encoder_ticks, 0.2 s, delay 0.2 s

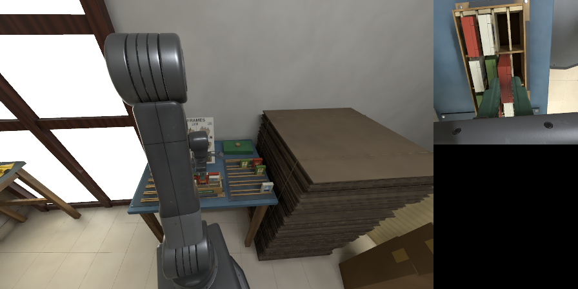R joints 10 23 115 0 42 96, 371 -121 948, 1 0 -100, -96 27 -1, 15. Torso joints 478. Base. Camera -89 -30 1530, 73 -27 -63, -34 -94 0
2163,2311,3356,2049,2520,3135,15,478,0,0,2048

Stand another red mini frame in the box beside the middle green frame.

2163,2359,3372,2050,2455,3135,8,478,0,0,2048
